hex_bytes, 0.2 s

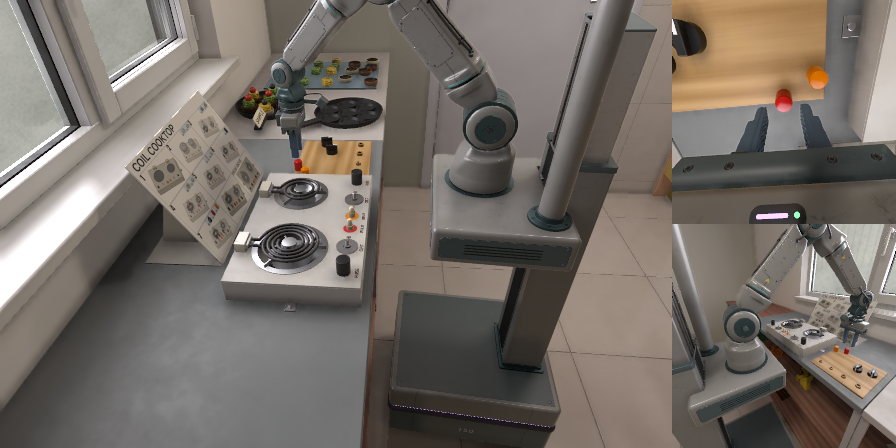R -139 594 1144, 0 100 0, -12 0 -99, 36. Base. Camera 668, -3 60 80, 100 4 0

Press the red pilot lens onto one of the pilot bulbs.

7FF7FE8C3800800800AB5800800800
